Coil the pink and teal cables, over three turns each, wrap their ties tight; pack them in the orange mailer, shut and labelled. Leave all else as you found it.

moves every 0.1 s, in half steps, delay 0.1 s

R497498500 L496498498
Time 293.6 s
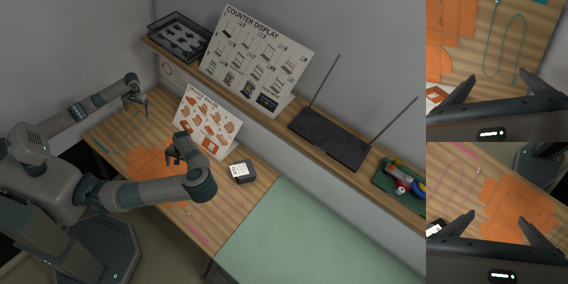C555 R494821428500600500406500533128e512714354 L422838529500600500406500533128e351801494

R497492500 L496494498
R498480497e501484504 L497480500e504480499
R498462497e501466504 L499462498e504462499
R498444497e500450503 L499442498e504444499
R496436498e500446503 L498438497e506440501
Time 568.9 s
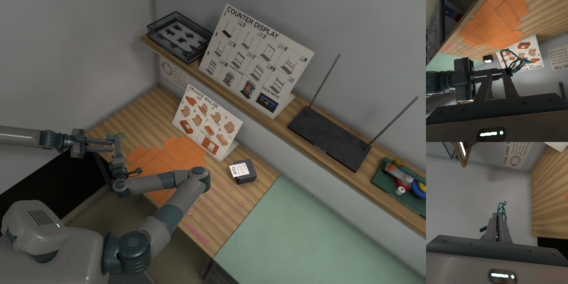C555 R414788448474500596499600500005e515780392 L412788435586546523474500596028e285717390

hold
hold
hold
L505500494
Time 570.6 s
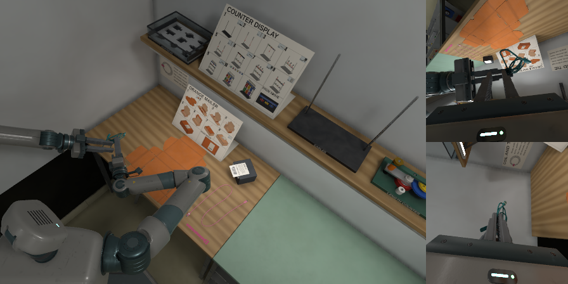C555 R414788448474500596500600500005e515780392 L412788435585547524474500596028e284718390

R499498498500492500500e516486495 L501500489484494551500
R500498497500486500500e531478488 L506500485480488562500
R500496497501476502500 L509502488476478564500
R498496501501466502500 L510500497474466561500
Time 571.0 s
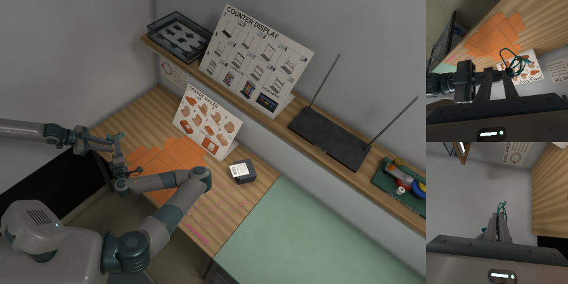C555 R413788448470500595500600499005e518779391 L412788434570567522470501595028e293706391

R494496502501458502500 L512498499473458557500
R492498503500452500500 L511498501474454551500
R490498500502452499500e570456453 L511498504473452547500
R492498499502452499500 L511498504472454539500
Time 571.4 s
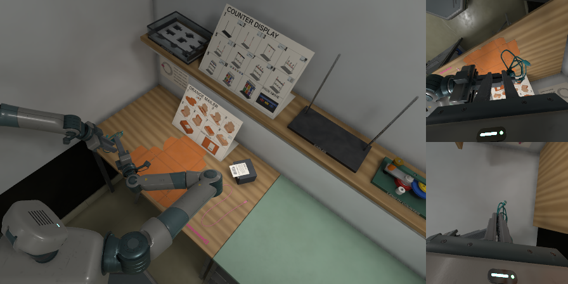C555 R413788449450499586499600500005e530773384 L414789434538590521449501586028e318689391

R490500497500456500500 L511498504473458531500
R493500498499466498500 L506498501482468519500
R493500498499476498500 L503496500492478509500
L494494502
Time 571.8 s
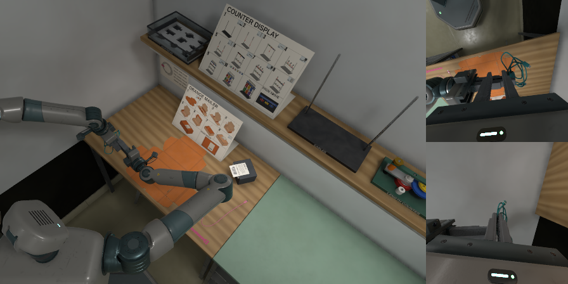C555 R412788449429499571499600500005e538768377 L417789435514598513429501570028e337687392

L490492503
L485494507500498500500
L485496509
L483498511e495506504
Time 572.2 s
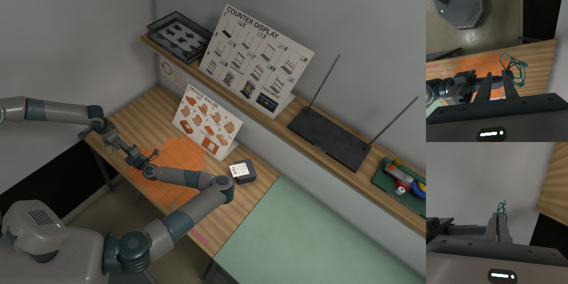C555 R411788449425500567500600500005e539768376 L416788436512598513425500567028e338686392

L485500509
L488498507
hold
hold
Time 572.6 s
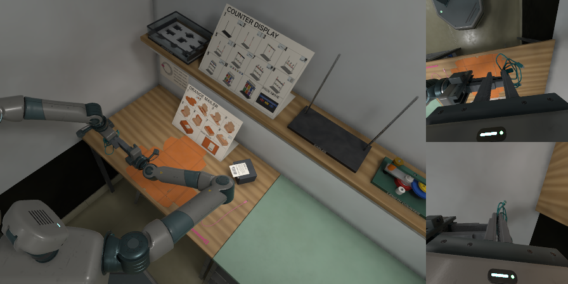C555 R412788449426500567500600500005e539768376 L413788438512599513425500566028e337687392

L498498497
hold
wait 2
L496498498
R495496496 L493498498
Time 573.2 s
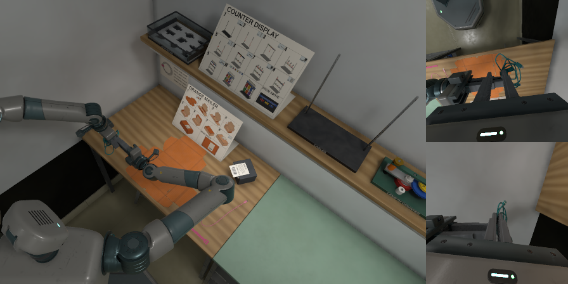C555 R412788449426500567500600500005e539768376 L413788438512598513425500566028e336687392

hold
hold
R496498498
hold
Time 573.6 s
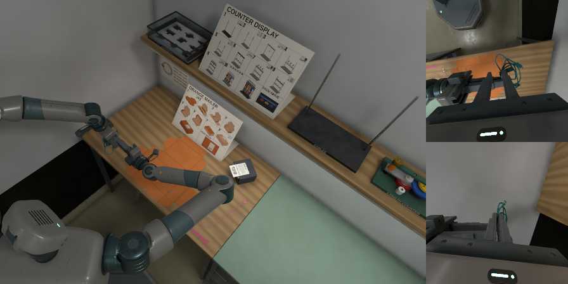C555 R411788449426500567500600500005e539768376 L413788438512598513425500566028e336687392

hold
L496496498502500499500
L490492497505500491500
L485488497510500480500
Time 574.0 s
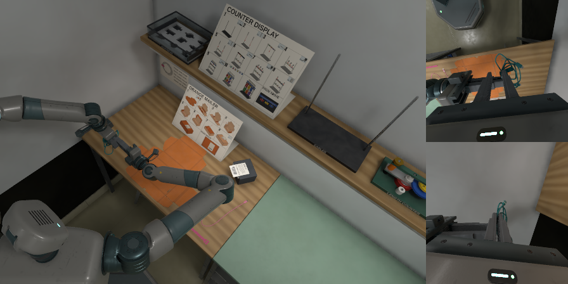C555 R411788449426500567500600500005e539768376 L413788438512598513425500566028e336687392

L478484494514498469500
L477482493515498461500
L477480493514496459500
L484480495512496460500
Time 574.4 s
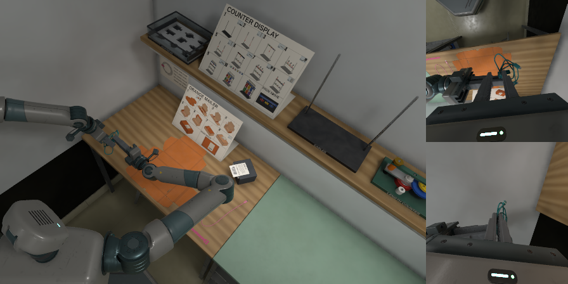C555 R411788449425500567500600500005e539768376 L409785438530593521425509566028e323685389

L494484502504498469500e420540501
L503488508497498477500e439556517
L511494514492500486500e464558525
L512496519494500492500
